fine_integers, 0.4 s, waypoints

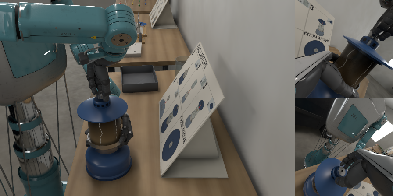R 466 -118 250, 0 -1 -100, -83 56 -1, 36, tips 15 21 124, 24 72 125, 6 73 125. L 463 -118 107, 0 -97 -26, -100 0 0, 95, tips 16 10 123, 23 -103 124, 5 -97 126. Base. Camera 858 -667 608, -37 79 -49, 91 42 -2
46583,-11770,24991,14655,-27776,150,3643,1505,2122,12417,2441,7248,12531,632,7283,12509,46339,-11787,10652,14027,-13935,10761,9465,1580,975,12303,2289,-10322,12390,492,-9659,12594,0,0,0

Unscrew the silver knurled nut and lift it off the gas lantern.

46421,-11860,25012,2327,-31315,30,3708,1517,2083,12419,2440,7262,12528,631,7270,12508,46317,-11824,10655,14027,-13955,10770,7907,1476,-305,12497,1884,-7893,12646,815,-9254,12567,-1,-57,2
